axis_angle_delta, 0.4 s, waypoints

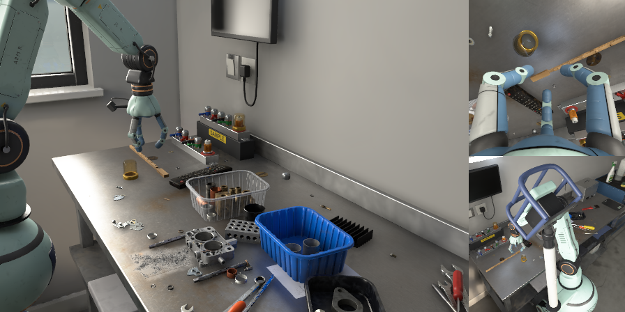R 363 139 90, 1 1 -100, 85 53 1, 50, tips 0 -33 146, 29 16 146, -29 17 146. Base. Camera -55 -1033 488, 49 80 -34, 85 -52 1

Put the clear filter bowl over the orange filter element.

position: -5.1 -1.6 -1.3; rotation: -0.02 0.00 1.00 27.1; gripper: 5.0; thumb: 0.0 0.0 0.0; index: 0.0 0.0 0.0; middle: 0.0 0.0 0.0
